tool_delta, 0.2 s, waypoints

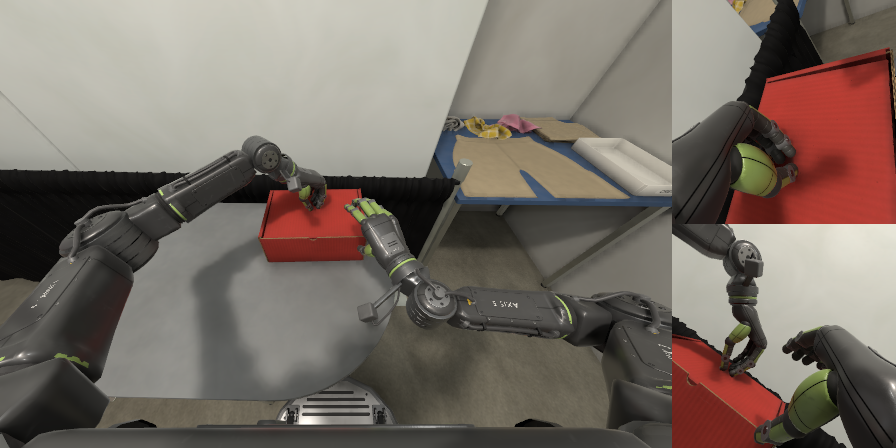R 47 393 340, -35 58 73, -25 -81 53, 90, tips 15 -6 124, 21 100 125, 3 99 125, -13 100 122, -27 96 107. L -64 449 478, 0 100 0, -81 0 -59, 6, tips 14 -36 124, 21 -57 125, 4 -57 125, -12 -58 122, -28 -60 109. Base. Head 0 48. Camera 1361, 0 74 67, 100 0 0

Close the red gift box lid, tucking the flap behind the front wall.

R500500501500500500499t500500500i500500500m500500500r500500500l499503499 L499501506499500500494t502488496i500504498m500502499r500500500l500500500
